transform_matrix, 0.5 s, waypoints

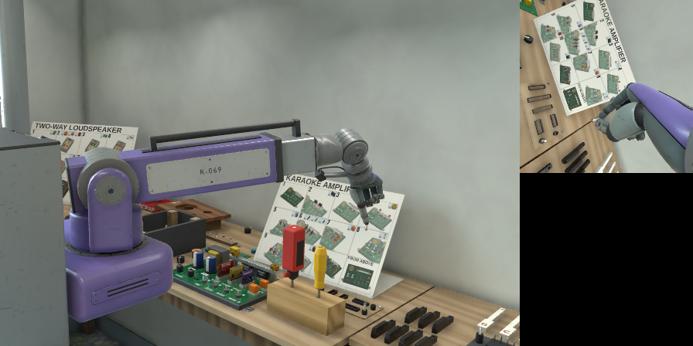R 654 -226 244, 15 -27 -95, 86 50 -1, 0, tips 20 41 122, 22 57 121, 6 29 74, -8 26 70, -18 29 63. Base. Camera -558 -982 646, 72 67 -21, 69 -73 3
matrix: -0.482 0.863 0.150 0.654 0.819 0.505 -0.272 -0.226 -0.310 -0.008 -0.951 0.244; gripper: 0.000; thumb: 0.020 0.041 0.122; index: 0.022 0.057 0.121; middle: 0.006 0.029 0.074; ring: -0.008 0.026 0.070; little: -0.018 0.029 0.063
base: 0.000 0.000 0.000

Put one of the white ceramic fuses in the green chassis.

matrix: -0.170 0.985 0.037 0.647 0.935 0.173 -0.311 -0.093 -0.313 -0.018 -0.950 0.333; thumb: 0.022 0.051 0.118; index: 0.021 0.049 0.119; ring: -0.008 0.026 0.068; little: -0.017 0.029 0.065
